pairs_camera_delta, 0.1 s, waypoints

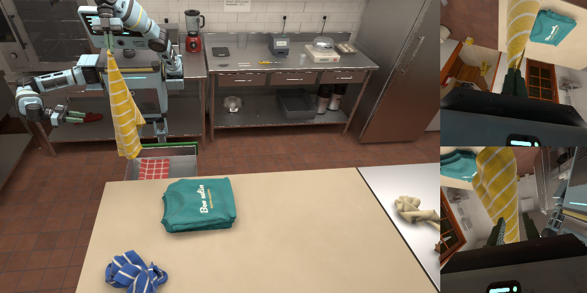R -697 -145 1349, 96 10 26, -13 -66 74, 37. L -456 -400 1114, 5 99 12, 99 -6 10, 3. Base. Camera 2004, 3 -75 -67

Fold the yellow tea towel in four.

R: position x=+0 y=+0 z=+0 rotation rx=+0.4 ry=-0.1 rz=+0.8 | L: position x=+0 y=+1 z=+0 grip=+1 | base forward=+0 left=+0 turn_left=+0.0
